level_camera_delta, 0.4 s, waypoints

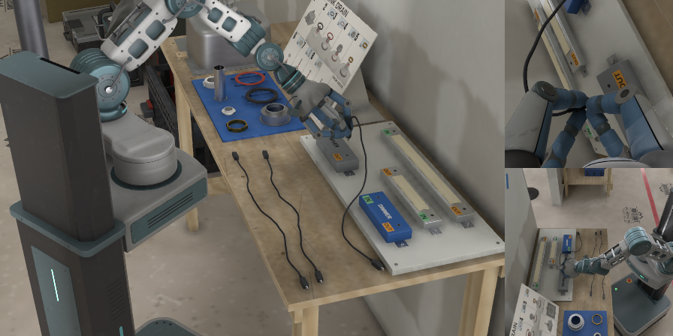R 202 985 1725, 70 68 -24, -20 50 84, 6, tips 0 -17 154, 8 0 150, 0 8 150, -16 0 154. Base. Camera 1092, -1 53 85, 100 2 0

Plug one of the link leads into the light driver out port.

R501504500499500499494t500510495i490500493m500490493r519499488
